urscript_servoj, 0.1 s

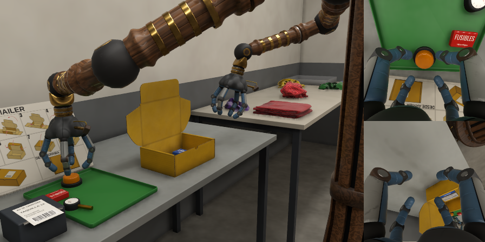R joints 77 80 -116 122 69 -57 -41, 542 -302 944, 17 26 -95, -5 97 26, 84, tips 0 -52 179, 52 0 179, 0 52 179, -52 0 179. L joints 46 60 -85 66 61 -82 -21, 774 383 852, 0 -1 -100, -75 67 0, 79, tips 0 48 179, 50 0 179, 0 -50 179, -50 0 179. Torso joints 458. Base. Camera -190 1010 1255, 58 -78 -23, -80 -60 -2
servoj([1.3411, 1.3924, -2.0195, 2.1378, 1.2044, -0.9882, -0.7188]) # right
rq_move(146) # right
set_thumb([0.000, -0.052, 0.179]) # right
set_index([0.052, 0.000, 0.179]) # right
set_middle([0.000, 0.052, 0.179]) # right
set_ring([-0.052, 0.000, 0.179]) # right
servoj([0.8079, 1.0472, -1.4918, 1.1496, 1.0639, -1.4232, -0.3705]) # left
rq_move(152) # left
set_thumb([0.000, 0.048, 0.179]) # left
set_index([0.050, 0.000, 0.179]) # left
set_middle([0.000, -0.050, 0.179]) # left
set_ring([-0.050, 0.000, 0.179]) # left
set_torso([0.458])
set_base([0.000, 0.000, 0.0000])

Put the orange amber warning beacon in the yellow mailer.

rq_move(145) # right
set_middle([0.000, 0.051, 0.179]) # right
servoj([0.7999, 1.0287, -1.4945, 1.1230, 1.0491, -1.3990, -0.3816]) # left
rq_move(162) # left
set_thumb([0.000, 0.046, 0.179]) # left
set_index([0.046, 0.000, 0.179]) # left
set_middle([0.000, -0.045, 0.179]) # left
set_ring([-0.045, 0.000, 0.179]) # left
